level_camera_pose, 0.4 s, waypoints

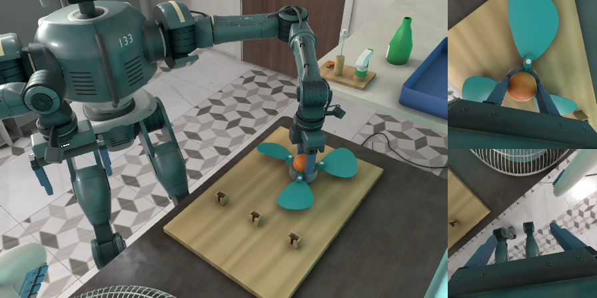R -323 558 589, 0 100 0, -91 0 -43, 110. L 186 703 780, 0 100 -1, 16 -1 -99, 55. Base. Camera 779, -3 64 77, 100 4 0
R419640397500600500409500457110 L546676445500600499516499401055 B500500500

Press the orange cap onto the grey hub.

R420640397500600500409500458110 L547674445500600499516499401045
